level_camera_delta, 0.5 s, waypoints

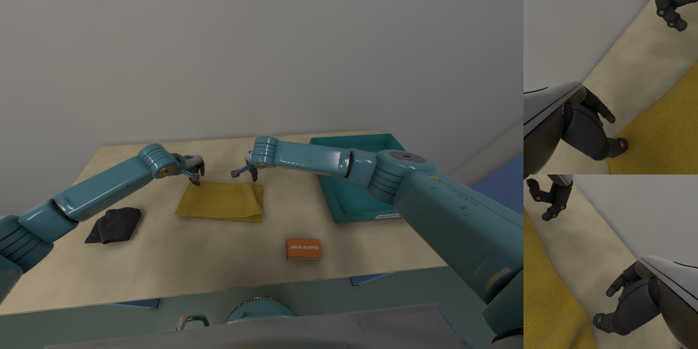R -35 497 412, 0 100 -1, -30 1 95, 19, tips 15 23 124, 16 71 125, 6 43 74. L -232 515 406, 0 100 0, -14 0 -99, 18, tips 15 -24 124, 15 -70 125, 7 -44 74. Base. Head -5 51. Camera 1345, 0 77 63, 100 0 0

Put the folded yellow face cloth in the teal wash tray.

R508488469495522498500t501500500i499499501m500501500 L478468493495515501501t500501500i500500500m500501500 B500500500
